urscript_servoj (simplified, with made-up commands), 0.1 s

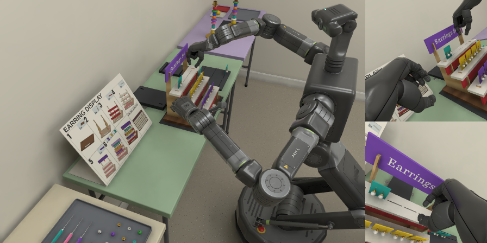R joints 109 17 -89 83 -121 78 -108, 619 -15 259, 18 2 -98, 98 -5 18, 8, tips 15 31 124, 15 64 126, 6 43 74, -10 40 66, -21 39 60. L joints 39 75 -23 109 105 -39 -8, 509 290 224, 30 -48 -82, -78 37 -50, 30, tips 15 -25 125, 21 -70 126, 4 -69 125, -13 -70 121, -28 -72 109. Torso joints 241. Base. Camera 106 1131 977, 34 -68 -66, -89 -45 0
right: servoj([1.9041, 0.2977, -1.5568, 1.4561, -2.1171, 1.3699, -1.8786])
right: rq_move(234)
right: set_thumb([0.015, 0.031, 0.124])
right: set_index([0.015, 0.064, 0.126])
right: set_middle([0.006, 0.043, 0.074])
right: set_ring([-0.010, 0.040, 0.066])
right: set_little([-0.021, 0.039, 0.060])
left: servoj([0.6839, 1.3139, -0.3965, 1.8997, 1.8408, -0.6856, -0.1334])
left: rq_move(175)
left: set_thumb([0.015, -0.025, 0.125])
left: set_index([0.021, -0.070, 0.126])
left: set_middle([0.004, -0.069, 0.125])
left: set_ring([-0.013, -0.070, 0.121])
left: set_little([-0.028, -0.072, 0.109])
set_torso([0.241])
set_base([0.000, 0.000, 0.0000])

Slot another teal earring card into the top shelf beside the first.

right: servoj([1.8809, 0.4500, -1.5671, 1.5541, -2.1243, 1.3262, -1.9196])
right: rq_move(233)
right: set_middle([0.006, 0.044, 0.075])
right: set_little([-0.021, 0.039, 0.059])
left: servoj([0.6824, 1.3148, -0.3953, 1.8982, 1.8430, -0.6858, -0.1359])
left: rq_move(173)
left: set_thumb([0.015, -0.024, 0.125])
left: set_index([0.021, -0.070, 0.125])
left: set_middle([0.004, -0.070, 0.125])
left: set_little([-0.027, -0.072, 0.109])
set_base([0.000, 0.000, 0.0002])
